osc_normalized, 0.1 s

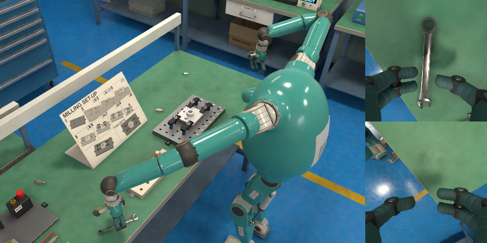R 284 -392 152, 1 1 -100, 82 -57 1, 30, tips 0 -24 130, 12 23 131, -12 23 130. L 331 755 25, 1 -1 -100, 89 -45 1, 24, tips 0 21 130, 12 -20 131, -12 -20 131. Base. Camera -353 1303 1311, 42 -62 -66, -82 -57 1

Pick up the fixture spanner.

[0.000, 0.000, 0.000, 0.000, 0.000, 0.000, 0.53, 0.000, 0.000, 0.000, 0.000, 0.000, 0.000, 0.000, 0.000, 0.000, 0.000, 0.000, -0.037, 0.000, 0.000, 0.000, 0.63, 0.000, 0.000, 0.000, 0.000, 0.000, 0.000, 0.000, 0.000, 0.000, 0.000, 0.000, 0.000]
